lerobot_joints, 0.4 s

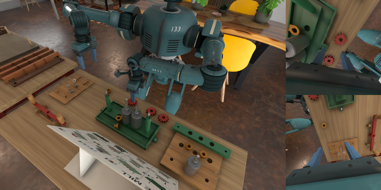R joints 119 77 -102 129 -75 98 -29, 330 -305 1016, 1 0 -100, 99 -16 1, 70. L joints 92 9 -97 107 90 -83 12, 337 -43 897, 0 0 -100, -100 -7 0, 49. Torso joints 359. Base. Camera 846 181 1475, -66 -24 -72, -38 92 5
{"right_j1.pos": 119.2, "right_j2.pos": 76.8, "right_j3.pos": -102.5, "right_j4.pos": 128.5, "right_j5.pos": -75.4, "right_j6.pos": 98.1, "right_j7.pos": -29.0, "right_grip.pos": 64, "left_j1.pos": 91.8, "left_j2.pos": 8.6, "left_j3.pos": -97.1, "left_j4.pos": 106.8, "left_j5.pos": 89.6, "left_j6.pos": -82.7, "left_j7.pos": 12.0, "left_grip.pos": 45, "t1.pos": 359.4, "forward.pos": 0.0, "left.pos": 0.0, "turn_left.pos": 0.0}

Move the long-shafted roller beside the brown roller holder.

{"right_j1.pos": 119.2, "right_j2.pos": 76.8, "right_j3.pos": -102.6, "right_j4.pos": 128.5, "right_j5.pos": -75.5, "right_j6.pos": 98.0, "right_j7.pos": -29.0, "right_grip.pos": 64, "left_j1.pos": 97.8, "left_j2.pos": 12.7, "left_j3.pos": -92.7, "left_j4.pos": 102.5, "left_j5.pos": 97.1, "left_j6.pos": -87.4, "left_j7.pos": 17.5, "left_grip.pos": 26, "t1.pos": 360.1, "forward.pos": -0.1, "left.pos": -0.2, "turn_left.pos": 0.0}
